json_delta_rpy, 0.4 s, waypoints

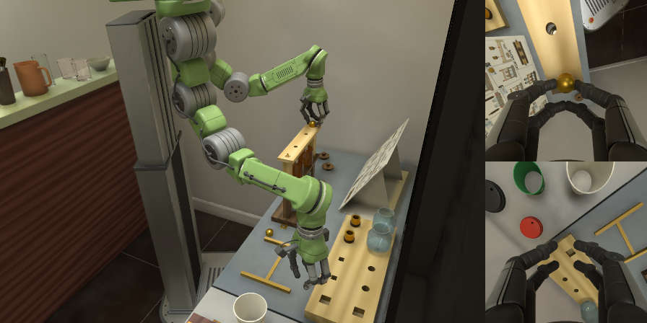R 370 -502 152, 0 0 -100, -48 88 0, 24, tips 19 -20 146, 18 20 147, -18 20 146, -18 -20 147. L 469 181 272, 5 5 -100, -75 66 0, 21, tips 18 17 146, 18 -20 146, -18 -5 141, -18 5 141. Base. Camera 277 -1140 878, -7 86 -51, 100 5 -6

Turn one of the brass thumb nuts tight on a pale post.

{"right": {"position": {"x": -0.6, "y": -0.3, "z": 0.3}, "index": {"index_x": 0.0, "index_y": -0.1, "index_z": 0.0}, "middle": {"middle_x": 0.0, "middle_y": -0.1, "middle_z": 0.0}, "ring": {"ring_x": 0.0, "ring_y": 0.1, "ring_z": 0.1}}, "left": {"position": {"x": 3.2, "y": -5.1, "z": -0.7}, "rotation": {"roll": 0.0, "pitch": 0.0, "yaw": -23.4}, "grip": 0.06, "thumb": {"thumb_x": 1.0, "thumb_y": -33.0, "thumb_z": -18.0}, "index": {"index_x": -1.0, "index_y": 48.0, "index_z": -32.0}, "middle": {"middle_x": 0.0, "middle_y": 30.7, "middle_z": -21.5}, "ring": {"ring_x": 0.0, "ring_y": -30.6, "ring_z": -21.5}}, "base": {"forward": 0.3, "left": 0.5, "turn_left": 0.0}}
